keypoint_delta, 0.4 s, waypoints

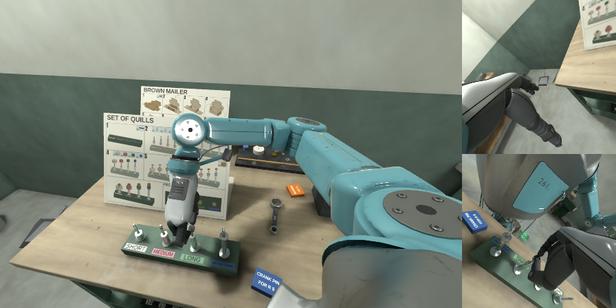R -94 370 213, 0 100 0, -18 0 -98, 7, tips 18 31 107, 18 61 108, 6 45 63. L -465 306 36, 0 100 0, 72 0 -70, 96, tips 15 12 123, 21 -106 124, 4 -106 125. Base. Head -46 36. Camera 1306, 0 59 81, 100 0 0

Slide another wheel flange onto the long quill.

R500511500499500493501499507t499505497i501492496m500500500 B500500500 E501500
